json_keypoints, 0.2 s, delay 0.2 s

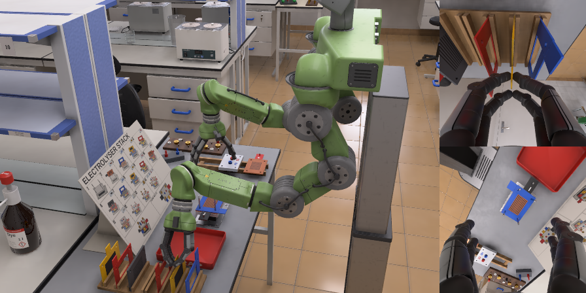R 444 -74 235, 0 0 -100, 82 57 0, 126, tips 18 -74 147, 18 74 147, -18 74 147, -18 -74 146. L 435 352 123, 0 53 -85, -100 -1 -1, 0, tips 18 6 147, 18 -10 147, -18 -7 147, -18 7 147. Base. Camera -21 1324 1076, 26 -84 -48, -96 -28 -4
{"right": {"points": [443.9, -74.1, 354.9, 384.5, -116.0, 234.7, 504.4, -32.5, 235.1], "thumb": [18.4, -73.7, 146.8], "index": [18.4, 73.8, 146.8], "middle": [-18.4, 73.8, 147.0], "ring": [-18.4, -73.9, 146.4]}, "left": {"points": [435.2, 289.3, 225.0, 425.1, 352.4, 122.9, 445.2, 352.6, 123.0], "thumb": [18.3, 6.2, 147.0], "index": [18.4, -9.9, 146.9], "middle": [-18.4, -7.0, 147.1], "ring": [-18.4, 7.0, 147.1]}, "base": [0.0, 0.0, 0.000]}

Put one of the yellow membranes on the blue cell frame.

{"right": {"points": [443.8, -74.0, 354.9, 384.4, -116.0, 234.7, 504.3, -32.5, 235.1], "thumb": [18.4, -73.8, 146.9], "index": [18.4, 73.8, 146.9], "middle": [-18.4, 73.7, 147.0], "ring": [-18.4, -73.8, 146.5]}, "left": {"points": [435.3, 289.2, 228.4, 425.0, 352.3, 126.3, 445.5, 352.5, 126.4], "thumb": [18.3, -17.1, 131.8], "index": [18.4, 24.8, 124.6], "middle": [-18.4, 26.7, 123.8], "ring": [-18.4, -26.7, 123.8]}, "base": [0.1, 0.1, 0.000]}
